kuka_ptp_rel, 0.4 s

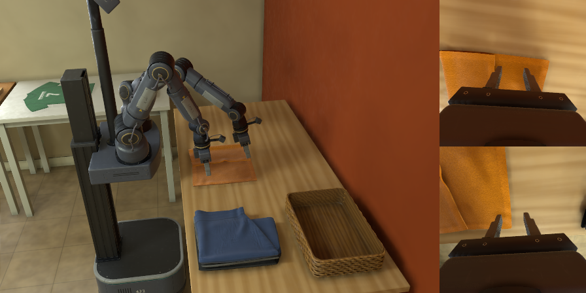R joints -6 29 -14 127 -38 20 28, 380 -237 93, 12 0 -99, 0 -100 0, 47. L joints -43 75 -23 59 -2 49 36, 580 -116 88, 22 1 -98, 0 -100 -1, 46. Torso joints 539. Base. Camera 256 -1776 1111, 10 86 -50, 99 -13 -3

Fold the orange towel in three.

R: PTP_REL {A1 -11.46, A2 5.43, A3 -10.36, A4 6.97, A5 -5.23, A6 -11.03, A7 10.77}
L: PTP_REL {A1 -1.12, A2 8.18, A3 0.15, A4 -11.41, A5 0.31, A6 3.70, A7 3.96}
